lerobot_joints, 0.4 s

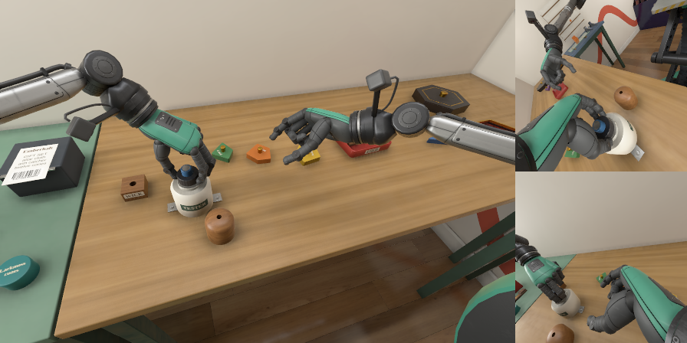R joints 17 84 -19 120 113 -26 29, 476 -192 971, -2 82 -57, 100 1 -1, 39, tips 15 9 125, 15 84 126, 6 44 74, -10 40 66, -22 39 59. L joints 92 28 -88 79 119 -71 -66, 495 1 919, -1 -1 -100, 36 93 -1, 37, tips 15 -21 124, 24 -73 125, 6 -73 125, -10 -42 56, -22 -42 51. Torso joints 232. Base. Head -17 39. Camera 141 -26 1284, 65 -23 -73, -29 -96 4
{"right_j1.pos": 16.5, "right_j2.pos": 83.8, "right_j3.pos": -19.4, "right_j4.pos": 120.2, "right_j5.pos": 112.7, "right_j6.pos": -26.5, "right_j7.pos": 29.2, "right_grip.pos": 41, "right_thumb_x.pos": 14.7, "right_thumb_y.pos": 9.4, "right_thumb_z.pos": 124.5, "right_index_x.pos": 14.7, "right_index_y.pos": 83.9, "right_index_z.pos": 125.6, "right_middle_x.pos": 6.3, "right_middle_y.pos": 43.6, "right_middle_z.pos": 74.0, "right_ring_x.pos": -9.9, "right_ring_y.pos": 39.9, "right_ring_z.pos": 65.6, "right_little_x.pos": -21.6, "right_little_y.pos": 39.1, "right_little_z.pos": 59.4, "left_j1.pos": 92.3, "left_j2.pos": 28.1, "left_j3.pos": -88.0, "left_j4.pos": 79.4, "left_j5.pos": 119.3, "left_j6.pos": -71.2, "left_j7.pos": -66.0, "left_grip.pos": 39, "left_thumb_x.pos": 15.4, "left_thumb_y.pos": -21.0, "left_thumb_z.pos": 124.2, "left_index_x.pos": 23.6, "left_index_y.pos": -73.3, "left_index_z.pos": 125.0, "left_middle_x.pos": 6.1, "left_middle_y.pos": -73.4, "left_middle_z.pos": 125.2, "left_ring_x.pos": -10.0, "left_ring_y.pos": -42.3, "left_ring_z.pos": 56.0, "left_little_x.pos": -21.7, "left_little_y.pos": -41.9, "left_little_z.pos": 50.9, "t1.pos": 232.5, "forward.pos": 0.0, "left.pos": 0.0, "turn_left.pos": 0.0, "pan.pos": -17.1, "tilt.pos": 39.0}

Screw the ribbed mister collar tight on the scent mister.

{"right_j1.pos": 16.6, "right_j2.pos": 83.8, "right_j3.pos": -19.5, "right_j4.pos": 120.3, "right_j5.pos": 112.5, "right_j6.pos": -26.4, "right_j7.pos": 29.4, "right_grip.pos": 41, "right_thumb_x.pos": 14.9, "right_thumb_y.pos": 8.9, "right_thumb_z.pos": 124.5, "right_index_x.pos": 14.8, "right_index_y.pos": 84.1, "right_index_z.pos": 125.6, "right_middle_x.pos": 6.2, "right_middle_y.pos": 43.5, "right_middle_z.pos": 73.7, "right_ring_x.pos": -10.0, "right_ring_y.pos": 40.0, "right_ring_z.pos": 65.4, "right_little_x.pos": -21.4, "right_little_y.pos": 39.1, "right_little_z.pos": 59.4, "left_j1.pos": 91.5, "left_j2.pos": 15.4, "left_j3.pos": -85.3, "left_j4.pos": 61.4, "left_j5.pos": 120.5, "left_j6.pos": -93.8, "left_j7.pos": -96.6, "left_grip.pos": 23, "left_thumb_x.pos": 15.4, "left_thumb_y.pos": -29.0, "left_thumb_z.pos": 123.2, "left_index_x.pos": 23.6, "left_index_y.pos": -68.3, "left_index_z.pos": 125.0, "left_middle_x.pos": 6.1, "left_middle_y.pos": -67.4, "left_middle_z.pos": 124.2, "left_ring_x.pos": -10.5, "left_ring_y.pos": -41.8, "left_ring_z.pos": 56.6, "left_little_x.pos": -21.1, "left_little_y.pos": -41.0, "left_little_z.pos": 51.5, "t1.pos": 232.6, "forward.pos": 0.1, "left.pos": 0.1, "turn_left.pos": 0.0, "pan.pos": -17.1, "tilt.pos": 39.0}
